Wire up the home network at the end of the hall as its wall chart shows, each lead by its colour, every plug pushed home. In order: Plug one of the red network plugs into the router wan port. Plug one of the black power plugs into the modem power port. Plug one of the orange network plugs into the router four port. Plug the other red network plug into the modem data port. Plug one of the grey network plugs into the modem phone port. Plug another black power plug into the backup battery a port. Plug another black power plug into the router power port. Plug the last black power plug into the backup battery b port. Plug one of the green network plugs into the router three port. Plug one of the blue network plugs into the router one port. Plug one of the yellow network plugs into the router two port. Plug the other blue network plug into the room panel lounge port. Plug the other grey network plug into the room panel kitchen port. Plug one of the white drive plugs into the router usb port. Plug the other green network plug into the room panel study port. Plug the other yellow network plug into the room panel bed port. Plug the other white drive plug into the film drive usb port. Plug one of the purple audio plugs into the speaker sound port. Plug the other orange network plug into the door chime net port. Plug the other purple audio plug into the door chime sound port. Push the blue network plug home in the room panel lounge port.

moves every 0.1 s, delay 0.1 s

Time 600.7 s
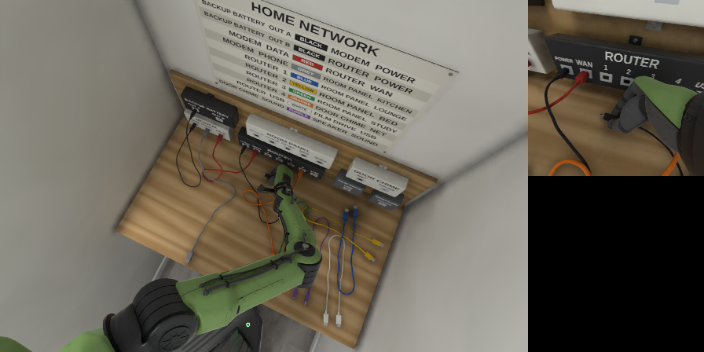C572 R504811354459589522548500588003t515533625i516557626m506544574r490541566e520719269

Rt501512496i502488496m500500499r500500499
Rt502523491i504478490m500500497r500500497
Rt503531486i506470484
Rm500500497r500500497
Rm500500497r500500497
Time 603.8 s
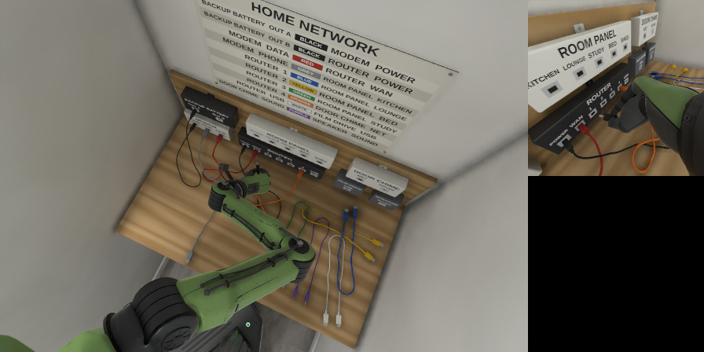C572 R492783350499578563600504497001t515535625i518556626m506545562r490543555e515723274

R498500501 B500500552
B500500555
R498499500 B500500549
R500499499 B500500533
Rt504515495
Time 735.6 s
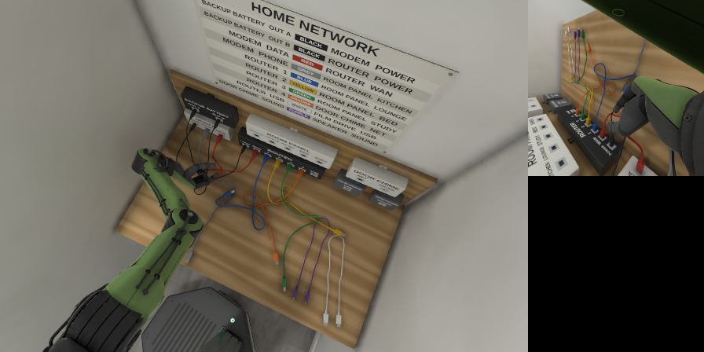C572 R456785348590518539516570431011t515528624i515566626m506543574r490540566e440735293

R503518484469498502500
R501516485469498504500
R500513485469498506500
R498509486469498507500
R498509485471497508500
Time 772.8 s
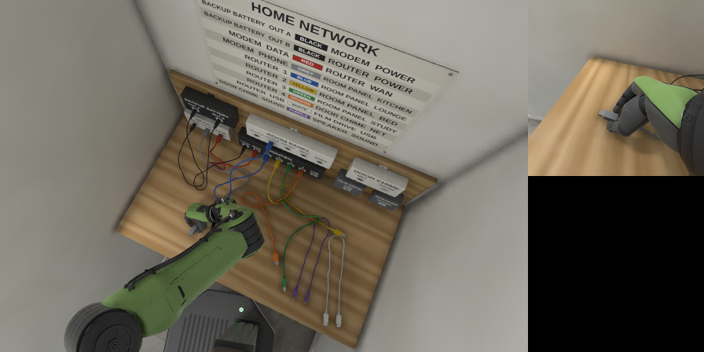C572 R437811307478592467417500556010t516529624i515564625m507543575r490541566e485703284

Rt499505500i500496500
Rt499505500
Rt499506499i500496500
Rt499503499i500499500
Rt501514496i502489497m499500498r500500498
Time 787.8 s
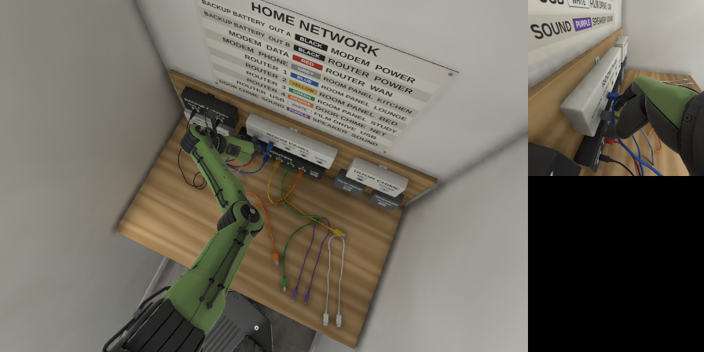C572 R488765367527583549588499453025t520517626i515571626m507543574r490540566e484714291

Ri500499500
Rt498508499i501493500
Rt499506499i501492499
Ri501492499
Rt500504500i501493500
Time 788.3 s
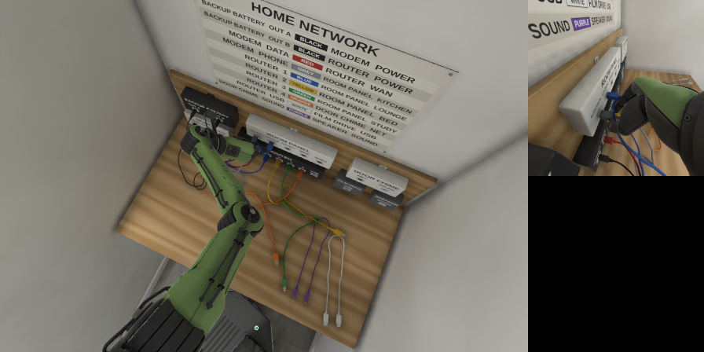C572 R487765367527583548588499453007t515531624i516563625m507543574r490540566e484714291

hold
Rt500504500i500499500
Rt501505499i501493498
Rt501515495i502483494m500500497r500501498
Rt502523491i504474490r500500497
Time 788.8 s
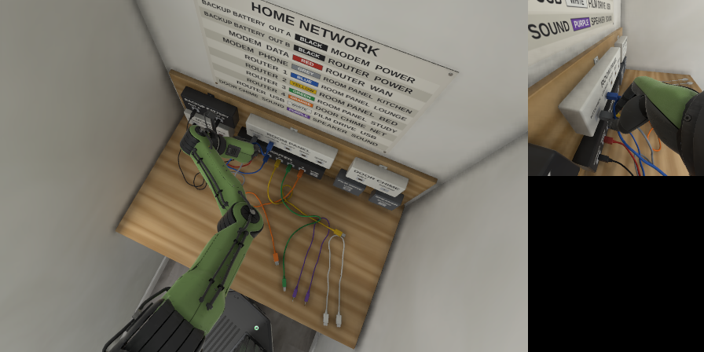C572 R487765367527583548588499453003t515533625i516560626m507543574r490540566e484714291

Rt503526489i505472487m500500497r500500497
Rt503527488i505471486m500500497r500500497
Rt504528488i505470485m500500497r500500497
Rm500500497r500500497
Rt504525489i505473486m500500497r500500497
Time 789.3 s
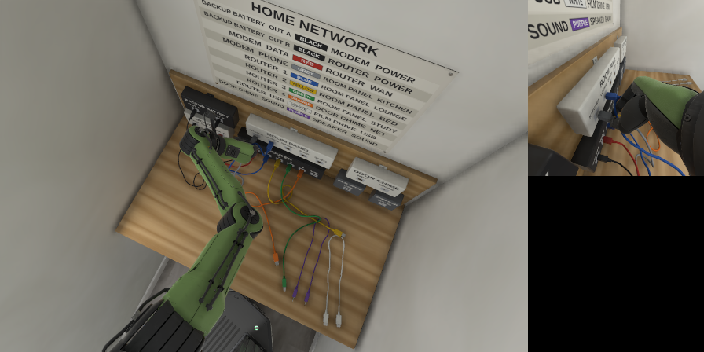C572 R487765366527583548588499452000t514538623i516555625m507544569r490540561e484714291

Rt503519492i504479490m500500497r500501497
Rt502514495i503484494m500500497
R501500504t502508497i502489496m500501499r500502499
R502500505t501503499i501494498m500500501r500501502
R502500506m500500503r500500503
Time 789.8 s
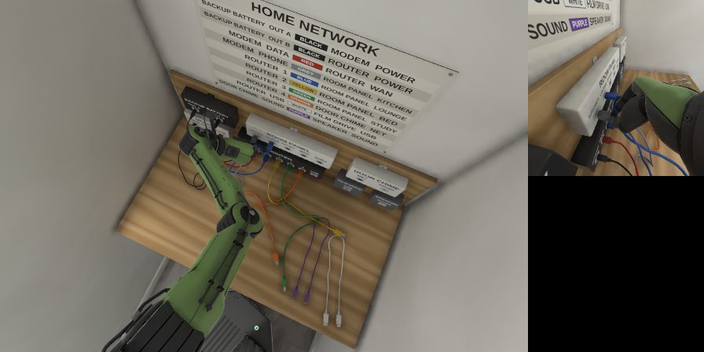C572 R487765366527584548588499452000t515538623i516554625m507544566r490542558e484714291

R502500506m500500504r500499503
Rr500499502
R503501506
hold
hold
R503501508
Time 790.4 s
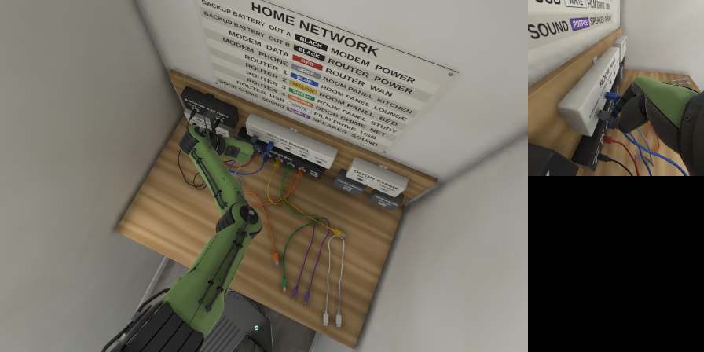C572 R487765366527584548588499452000t515538623i516555625m507544570r490541561e483714291

R503501509500499501500
R503500510
R503500508
R503500508
R503501508
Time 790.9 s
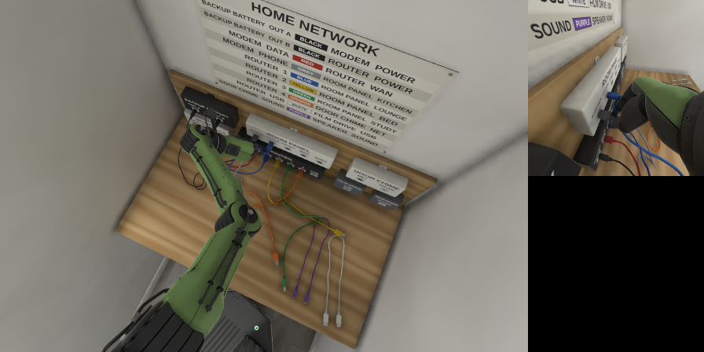C572 R487765367526584548588500453000t515538623i516555625m507544570r490541561e483714292

hold
hold
Rt501503500i501493498m500499501r500500502
R502501507500499500500t501499500i500498499m500500502r500500503
Rt501492501i500506500r500499504
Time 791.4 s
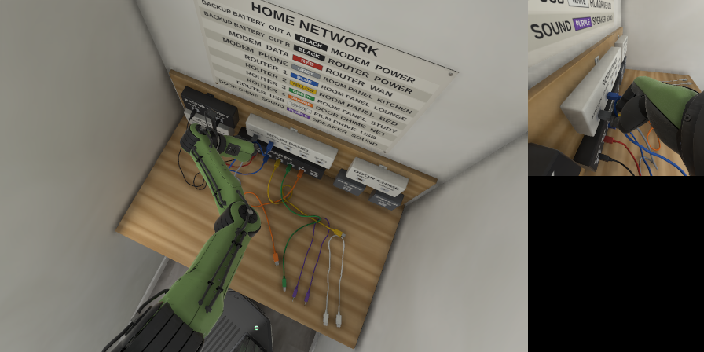C572 R487765367526584548588500452000t514539623i516556625m507544570r490541562e483713292

Rt501490501i499509500m499500502
Rt500490501i499508500m499500502
R503501505500500500500t500495501i499507501
R504501504m500500502
R504500503t500501500i499505501
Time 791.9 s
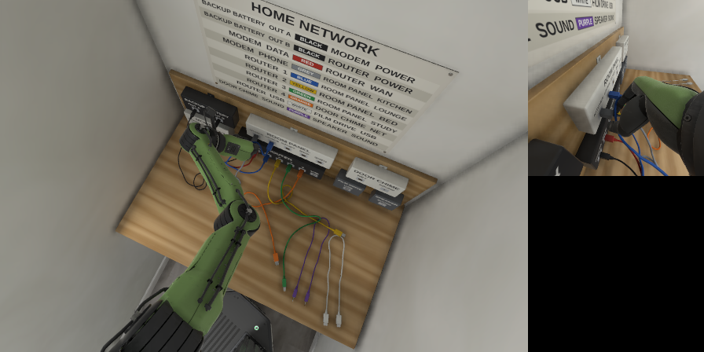C572 R487765368526584547588500453011t515528624i515563625m506544573r490540566e482713293

R502495499501500499500t500501500
R499489494501500498500i500503500
R493482485503497496500
R488478477506493496500i500501500
R487484469506485496500i500499500
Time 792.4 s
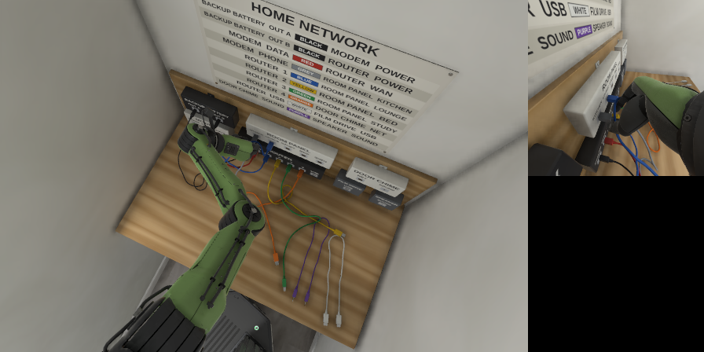C572 R485759365527582551589498455013t515528625i515568625m506544575r490540566e489714289

R489494464503478496500i500498500
R493510462493476495500i500497500
R496523462483477494500
R500530461477479492500
R503530459475480491500
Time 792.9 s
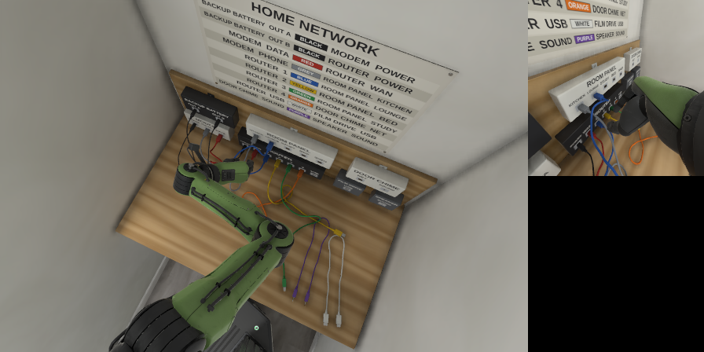C572 R481761348515584553599489489011t515528625i515566626m506544575r490540566e503713279

R507530457475482491500
R511530454474483491500
R514529452473485490500
R516527453473486490500
R516523459476489492500
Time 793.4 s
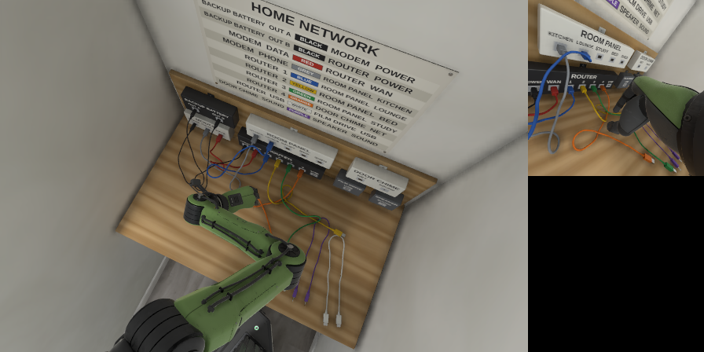C572 R487778320521597510592477533011t515528625i515565626m506544575r490540566e511716264

R514518465480492494500
R508511479488496496500
hold
hold
R499500500500500500500
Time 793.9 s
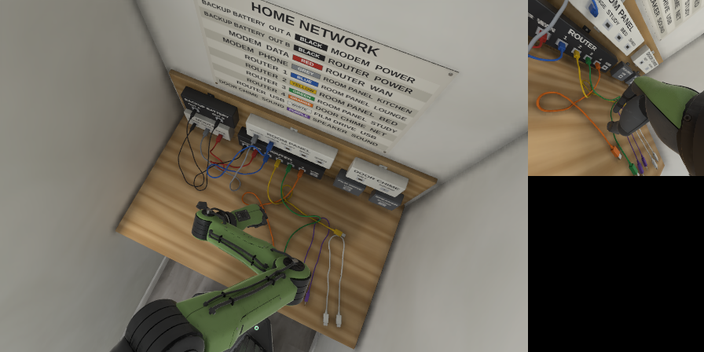C572 R492784307529595490586479547011t515528625i515565626m506544575r490540566e512717259

B500500499
B500500491
B500500476
R501500500 B500500459
B500500446
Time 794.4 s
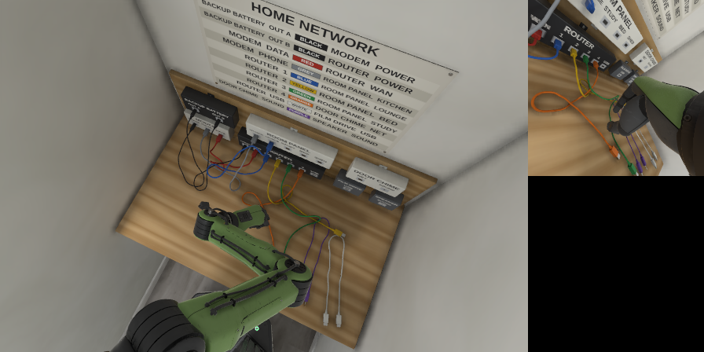C572 R495784306528595489587479545011t515528625i515565626m506544575r490540566e514717257

R502500499 B500500436
B500500430
B500500429
B500500432
B500500439
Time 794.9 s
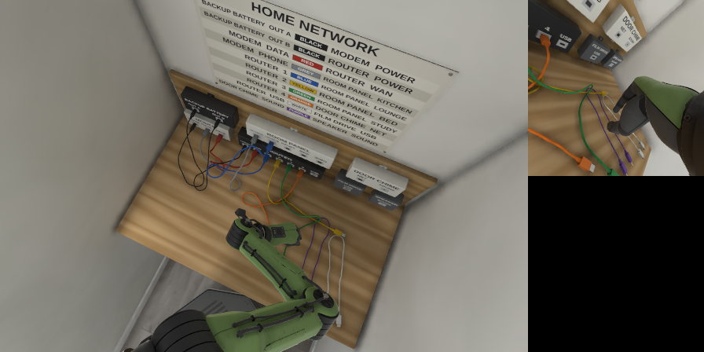C572 R524785289525595482596479521011t515528625i515565626m506544575r490540566e531717235

B500500450
B500500465
B500500482
R499499501 B505500495
B516500501
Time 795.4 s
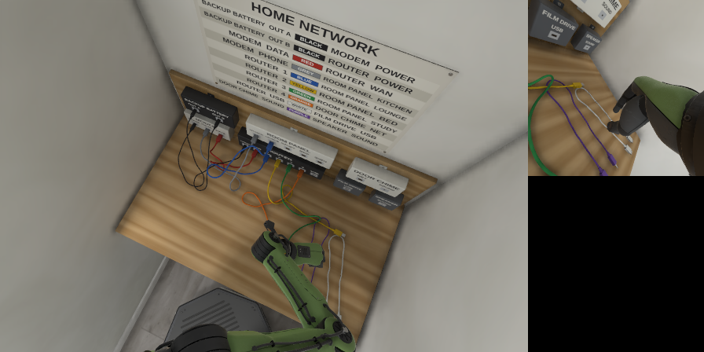C572 R536785277522595479598479508011t515528625i515565626m506544575r490540566e535717225

R498500502 B526500502
B526500501
B515500500
B504500491
B499500475
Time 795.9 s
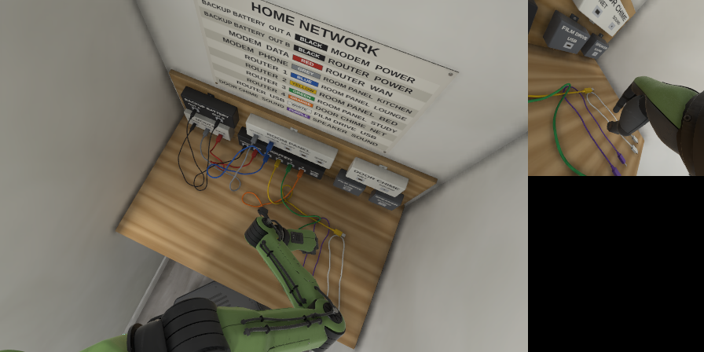C572 R531785288522595478597479508011t515528625i515565626m506544575r490540566e531717234

R503499494 B499500455
B499500443
B500500438
B500500443
B500500454
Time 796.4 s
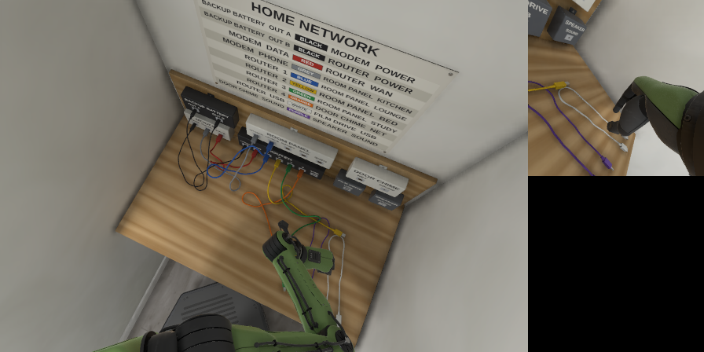C572 R544785271518595476598479493011t515528625i515565626m506544575r490540566e535717219

B500500472
hold
R499500502
hold
hold
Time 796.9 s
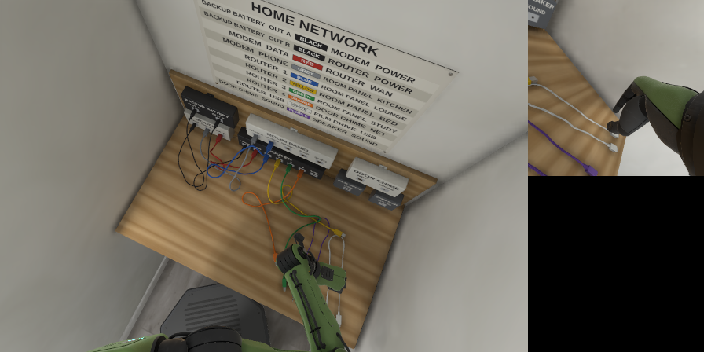C572 R551785261516595474596479484011t515528625i515565626m506544575r490540566e537717210

R500499499
hold
hold
hold
R500499500
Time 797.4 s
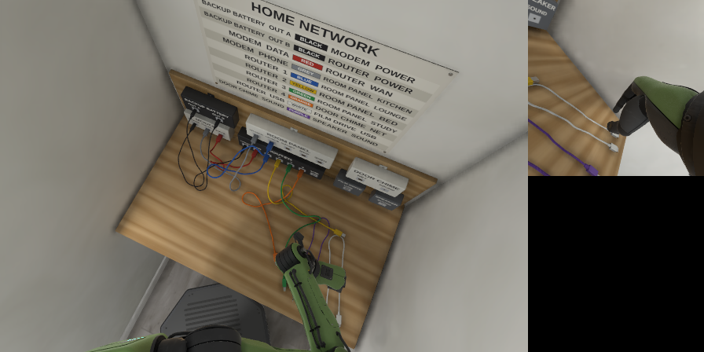C572 R550784261516595474596479484011t515528625i515565626m506544575r490540566e537717210

R500494500e500495500
R500490499e500490500
R500490500e500490500
hold
hold
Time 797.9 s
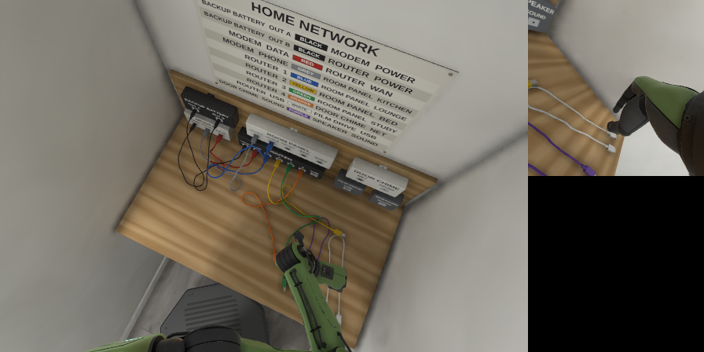C572 R551781261516595474596479484011t515528625i515565626m506544575r490540566e537714210

hold
hold
R497508495495500502500
R495516490490500505500
R495523487485500507500
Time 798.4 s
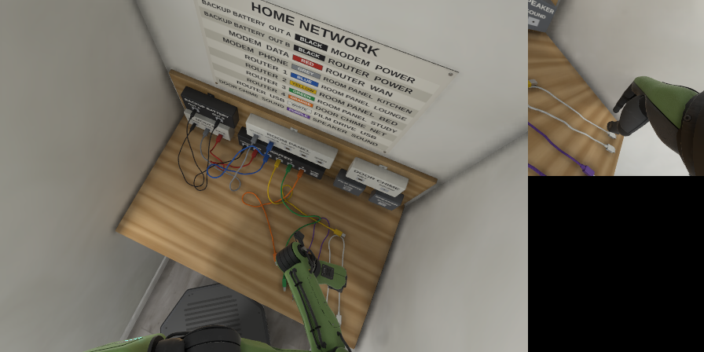C572 R550782260515595472597480484011t515528625i515565626m506544575r490540566e536715211

R496526484481499508500
R498526480478499510500
R501524477476499510500
R504519474476499510500
R506515473479499509500
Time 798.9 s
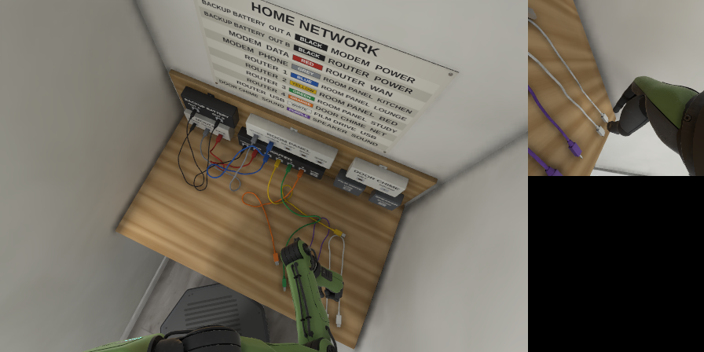C572 R548795249502580440599491490011t515528625i515565626m506544575r490540566e527722215

R504517477489500506500
R501519484498501502500
R499517489502502501500
R498513493503501500500
R499507497
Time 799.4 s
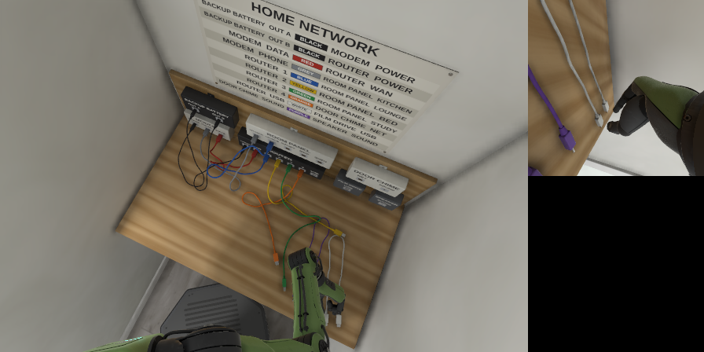C572 R549804238494568427600499490011t515528625i515565626m506544575r490540566e523726217

R500503499
R500501500500500500500
R500500500
R500500499
R500506497502500500500
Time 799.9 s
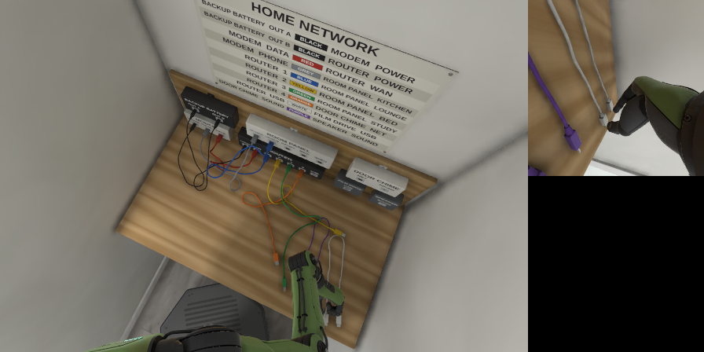C572 R549806237494569428600499490011t515528625i515565626m506544575r490540566e522726216

R499512494503500501500
R499512493
R499509495502500501500
R499507498
R499505498501501500500
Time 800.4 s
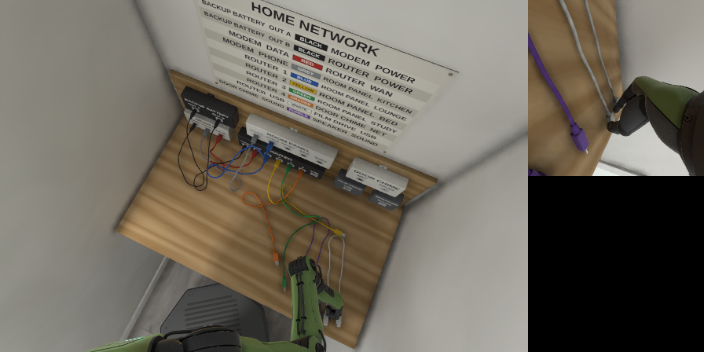C572 R549811235493571430600501490011t515528625i515565626m506544575r490540566e521726215

hold
R500501500
Rt500504500i500495500
Rt501505500i501494500
Rt501505500i501493500
Rt500505500i501492499
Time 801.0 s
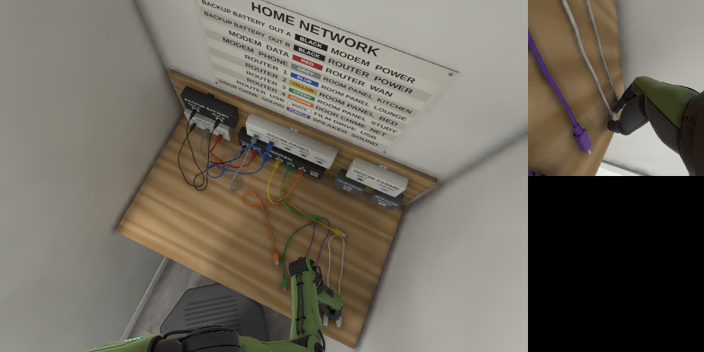C572 R549811235492572431599500489008t515531625i515564626m506544575r490540566e521726216

Rt500505500i501491499
Rt500505498i501491497m500500499
Rt502516494i504481493m500500497r500501498
Rt503527488i505471487r500500497
Rt504530487i506470486m500500497r500500497
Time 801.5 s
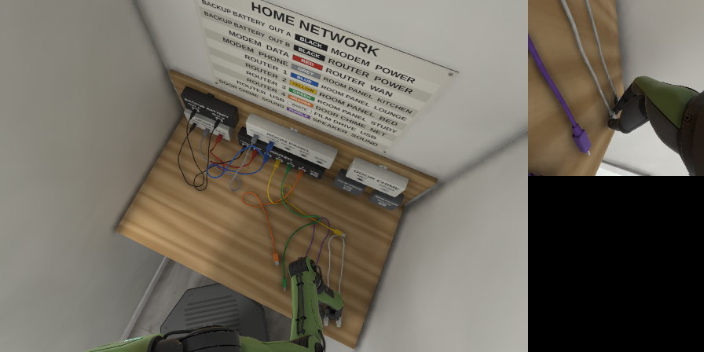C572 R549811234492571430599500489003t515534624i516560626m506544573r490540565e521726215

Ri505469485m500500497r500500497
Rm500500497r500500497
Rm500500497r500500497
Rm500500497r500501497
R499500501
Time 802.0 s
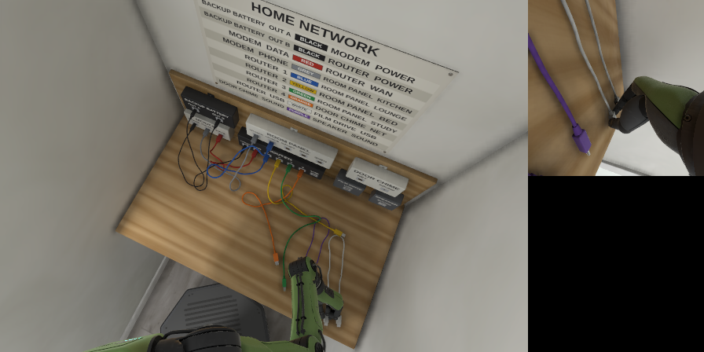C572 R549811234492572431599500489002t515535624i516560626m506544569r490540560e521726215

R499494502499499500500m500500497r500501497
R500485505498498500500t504525489i505472487m500500497
R500476510496498499500t503517494i503480493m500500497r500501498
R499471517496498499500t502513496i502485495m500500497
R494474533499499500500t503515495i503483494m500501498r500502499
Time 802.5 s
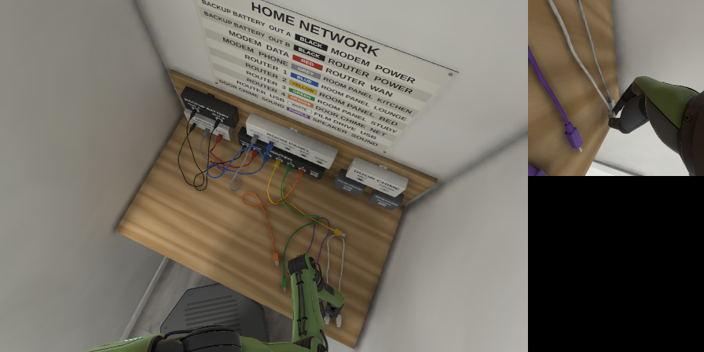C572 R549804237495569428600499492002t515535624i515560626m506545564r490542556e524725216

R488479547504501501500t503518493i504480492
R479480552512499501500t503516494i503482493
R473479549519497500500t502514495i501484494
R472475544523494501500t502516495i501484494
R476471538522491502500t502519494i502481493
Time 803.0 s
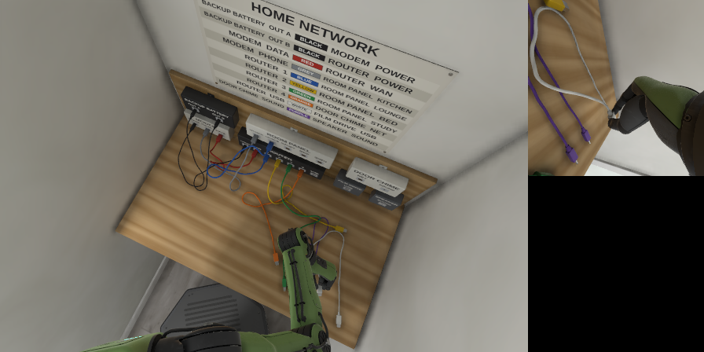C572 R541794260496579439600501495003t515534624i517559626m506545562r490544555e523725222

R487464523516482502500t503522492i503478491
R499459508509474501500t503525490i504476489
R512461493500472497500t504527489i505473488
R523469484493476494500t504530487i506471486
R532484483489487491500
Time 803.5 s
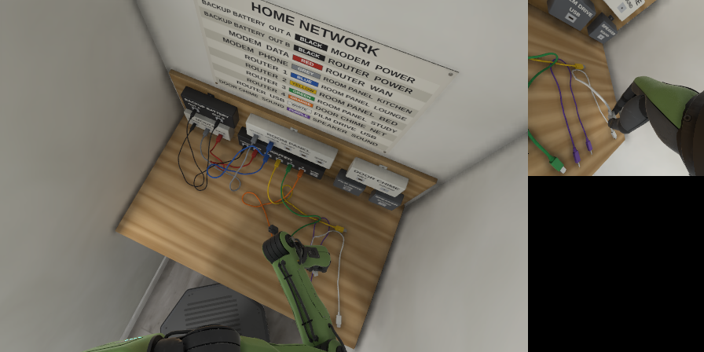C572 R538775270512591461596501530003t515534624i517559626m506545562r490544555e535716213

R534497486489499491500t504527489i504473488
R523502492493503494500t505530487i506471486
Rt504523491i504478490
Rt503514495i502485495
Rt502514495
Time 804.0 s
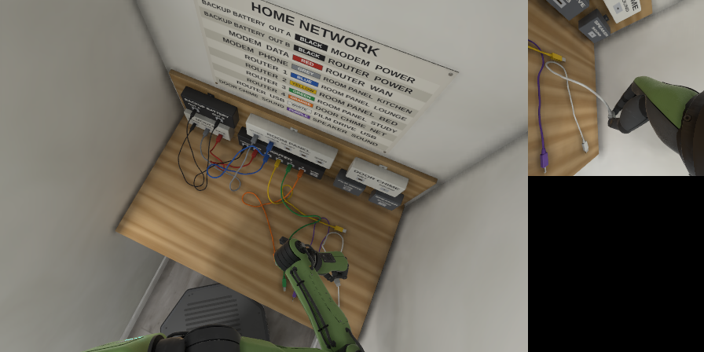C572 R551771264525583450592495539003t516534624i516559626m506545562r490544555e542708212

Ri502486495
hold
B500500501
B500500510
B500500526
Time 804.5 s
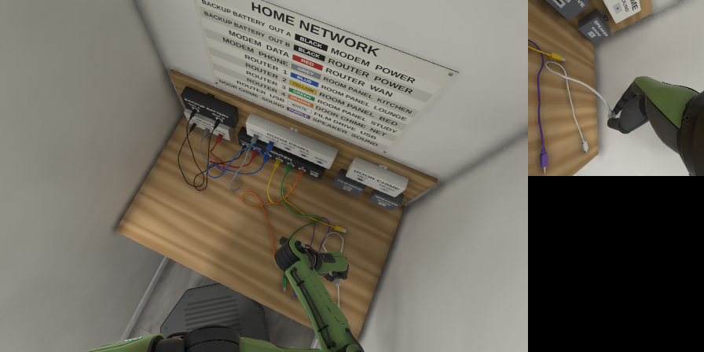C572 R551771264525583450592495539003t517534624i515560626m506545562r490544555e542708212

B500500543
R499499502 B500500556
B500500565
Rt500514496i503485495 B500500570
B500500570
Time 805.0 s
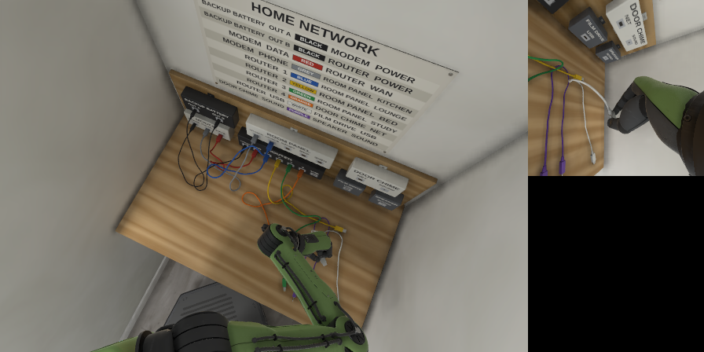C572 R537771283534583456583495555003t517534624i515560626m506545562r490544555e537708234

B500500564
B500500554
B500500540
B500500524
R501500499
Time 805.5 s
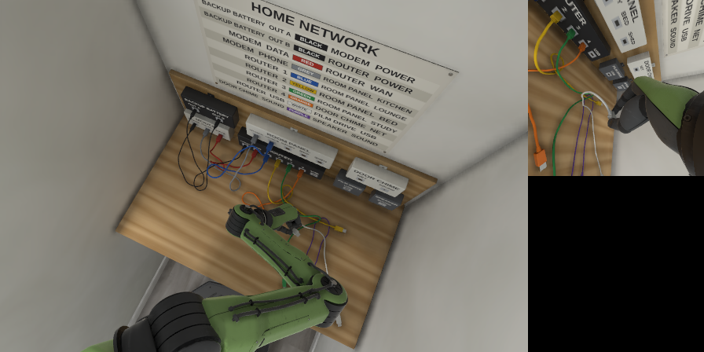C572 R518771301542583463571495570003t516534624i517560626m506545562r490544555e529708251

hold
hold
hold
hold
hold
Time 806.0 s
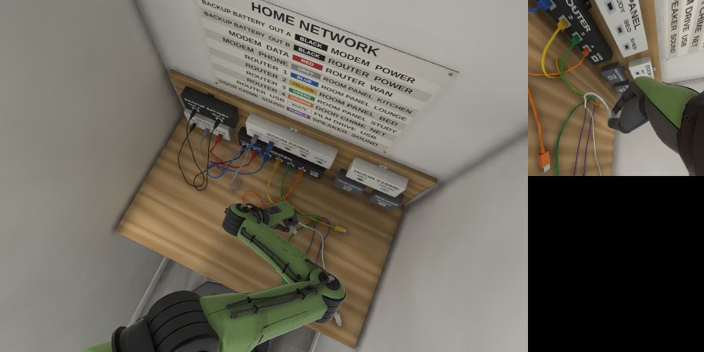C572 R518771301543583464570495571003t516534624i517560626m506545562r490544555e529708251

R500503500
R500510500e500509500
R500517500e500518500
R499521500e500522500
R499519500e501521500
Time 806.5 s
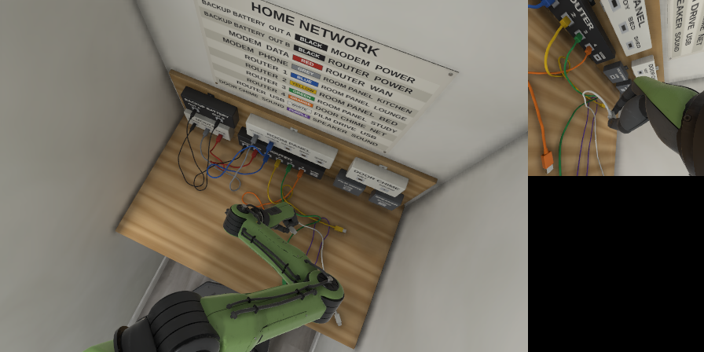C572 R518776301542583464570495571003t516534624i517560626m506545562r490544555e529714251

R499512500t502514495e501514500
hold
hold
hold
hold
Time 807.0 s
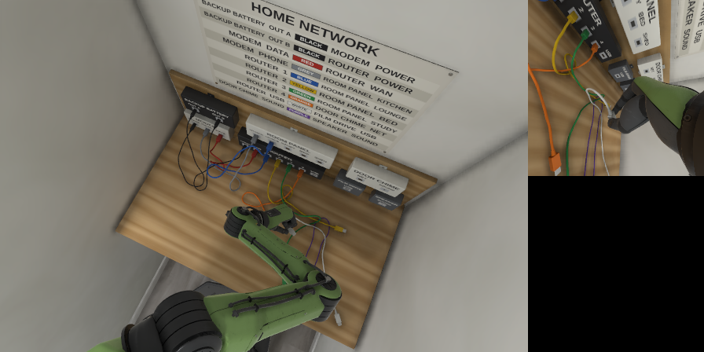C572 R518780301542583464570495571003t516534624i517560626m506545562r490544555e529718251

R508501507500494499500
R517502515501488499500
R523505523501481500500
R524507528501476501500
R521508530499472502500t503516495i502483494
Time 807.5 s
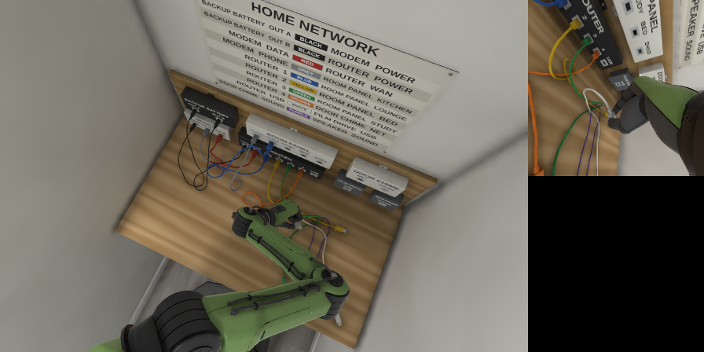C572 R525782309549583474554494584003t516534624i517560626m506545562r490544555e536707254

R516508529497469504500t503519493i502480492
R511509526495469505500t503522492i503478491
R506510523494469505500t503524490i505475489
R503510519492470505500t503527489i505473488
R501510516492470506500t503529487i504470485
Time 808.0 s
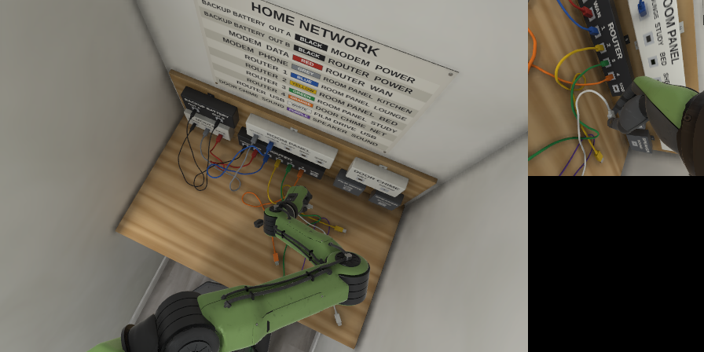C572 R532787324552585495502505600003t517535624i516559626m506545562r490544555e542690262

R499509514492470507500i506470486
R498509511492470507500
R499508509493470507500
R500505508495470507500
R502503506498473507500
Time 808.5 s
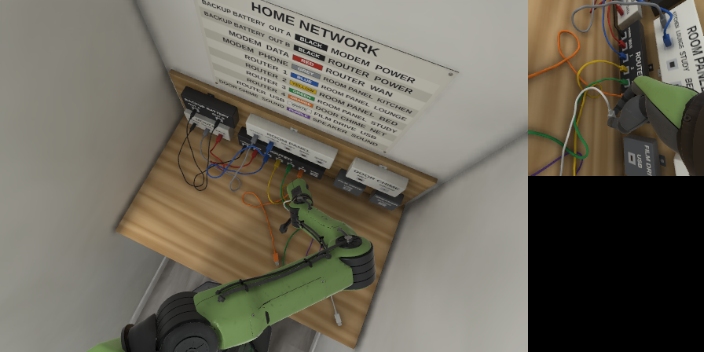C572 R532792330541591509448515584002t517535624i516560626m506545562r490544555e542683268

R503501504500476506500
R503500503502479506500
R503499502505480506500
R504499502508481506500
R505499501511482506500
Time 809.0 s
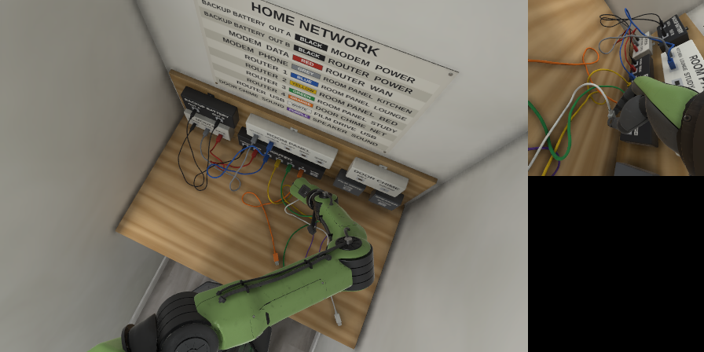C572 R533792333526594524419507559002t517535624i516560626m506545562r490544555e542686266

R506503504515485503500
R506507509518489500500
R505509513517494498500t501525489i505472487
R505509515514499496500t501518494i504479492
R504508514510501495500t500513496i503484495
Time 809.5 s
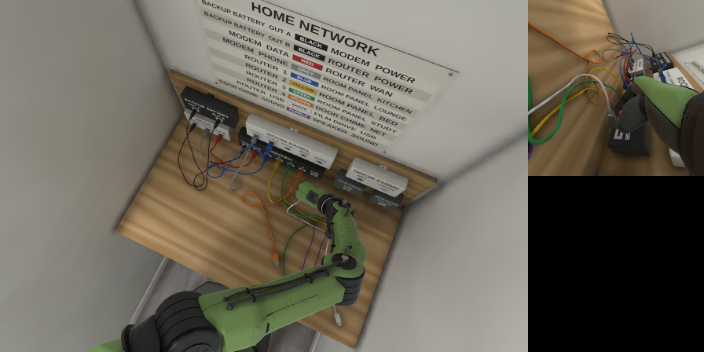C572 R536794337514584553408492537002t517535624i516560626m506545562r490544555e539700259

R503506510507502496500i501484494
R502504505
hold
hold
hold
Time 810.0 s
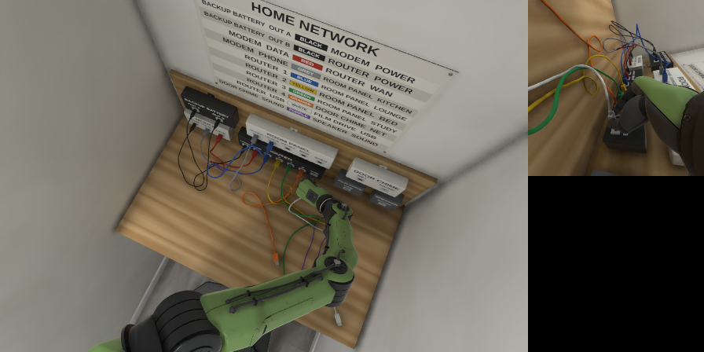C572 R537796342519577561408493538004t516534625i516559626m506545562r490544555e535707259

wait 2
R499499500
hold
R499500500t502515495i503486495
R499500500
hold
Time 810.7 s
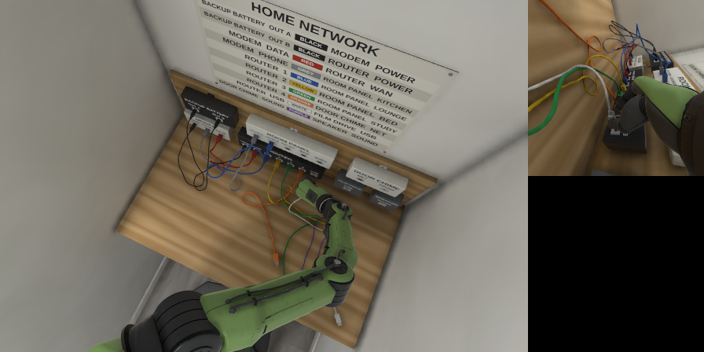C572 R537796342519577561408493538004t516534624i516559626m506545562r490544555e535707259

R500500501
R503501504503500500500
R505502507505501500500
R504502507504501499500
R502501505503501499500
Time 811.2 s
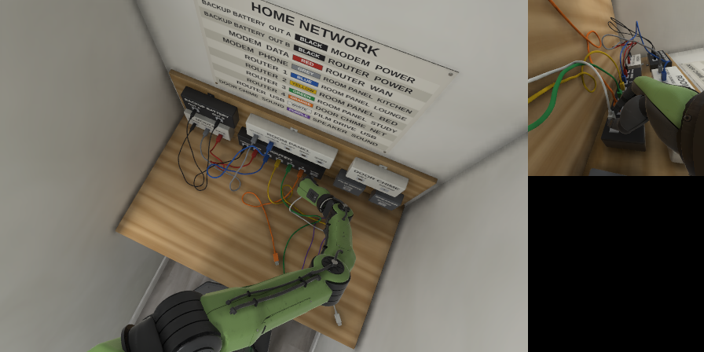C572 R538796344520574564408491539003t516534624i517560626m506545562r490544555e533709259

R502501504503501499500
R502501504
R501500503501500499500
R501500502501500499500t502518494i502482494
Rt502521492i502480492
